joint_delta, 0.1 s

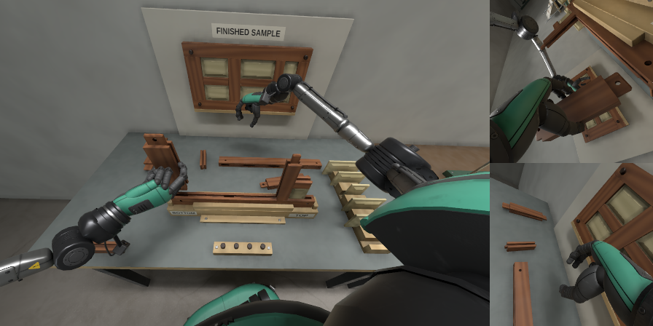R joints 56 49 -37 80 74 -59 -16, 638 -285 973, 15 10 -98, 85 49 18, 42, tips 15 18 125, 23 75 125, 6 75 125, -10 40 66, -22 39 60. L joints 84 61 -115 123 -94 -28 72, 467 28 986, 93 -38 1, 38 92 -4, 54, tips 16 -16 127, 25 -85 126, 3 -85 125, -10 -40 66, -21 -39 60. Torso joints 271. Base. Head -24 41. Camera 119 -34 1326, 62 -31 -72, -40 -91 4

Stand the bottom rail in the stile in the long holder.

R500500500500500500500501t500500500i500500500m500500500r500500500l500500500 L502501498499498510501485t499484498i500507500m500506499r500500500l500500500 B500500500
